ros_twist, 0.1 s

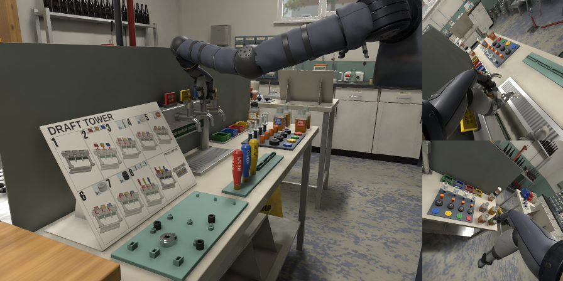R 419 -379 1227, 0 0 -100, 100 0 0, 96, tips 15 -12 123, 21 106 124, 4 106 125, -13 107 122, -28 104 102. L 655 287 1066, -1 -1 -100, -20 98 0, 21, tips 21 -27 124, 24 -62 125, 6 -65 125, -10 -43 56, -22 -42 51. Base. Camera -281 1060 1233, 73 -63 -26, -65 -76 0

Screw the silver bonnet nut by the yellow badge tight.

right_twist: {linear: {x: 0.000, y: 0.000, z: 0.000}, angular: {x: 0.00, y: 0.00, z: 0.00}}
right_gripper: {position: 0.096}
right_thumb: {thumb_x: 0.000, thumb_y: 0.000, thumb_z: 0.000}
right_index: {index_x: 0.000, index_y: 0.000, index_z: 0.000}
right_middle: {middle_x: 0.000, middle_y: 0.000, middle_z: 0.000}
right_ring: {ring_x: 0.000, ring_y: 0.000, ring_z: 0.000}
right_little: {little_x: 0.000, little_y: 0.000, little_z: 0.000}
left_twist: {linear: {x: 0.000, y: 0.000, z: 0.000}, angular: {x: 0.00, y: -0.01, z: -0.18}}
left_gripper: {position: 0.006}
left_thumb: {thumb_x: 0.071, thumb_y: 0.090, thumb_z: 0.041}
left_index: {index_x: 0.003, index_y: -0.025, index_z: 0.013}
left_middle: {middle_x: 0.007, middle_y: -0.043, middle_z: 0.023}
left_ring: {ring_x: 0.000, ring_y: 0.000, ring_z: 0.000}
left_little: {little_x: 0.000, little_y: 0.000, little_z: 0.000}
cmd_vel: {linear: {x: 0.000, y: 0.000}, angular: {z: 0.00}}
